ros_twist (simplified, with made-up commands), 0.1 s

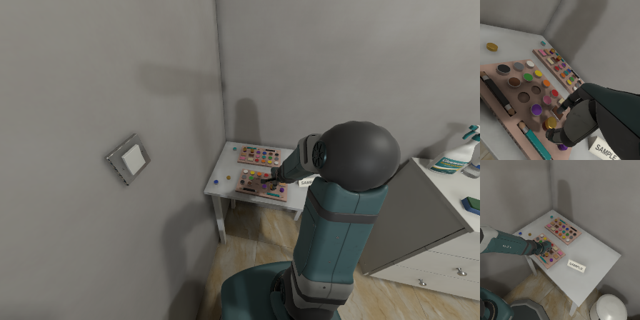R 497 -83 51, 0 0 -100, 98 -22 0, 21, tips 15 22 124, 15 73 125, 6 43 74. Base. Camera 22 160 687, 72 -11 -68, -15 -99 0

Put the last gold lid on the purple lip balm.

twist: {linear: {x: 0.014, y: 0.018, z: 0.011}, angular: {x: 0.00, y: 0.00, z: 0.00}}
gripper: {position: 0.021}
thumb: {thumb_x: -0.001, thumb_y: 0.012, thumb_z: 0.000}
index: {index_x: 0.000, index_y: 0.000, index_z: 0.000}
middle: {middle_x: 0.000, middle_y: 0.000, middle_z: 0.000}
cmd_vel: {linear: {x: 0.000, y: 0.000}, angular: {z: 0.00}}
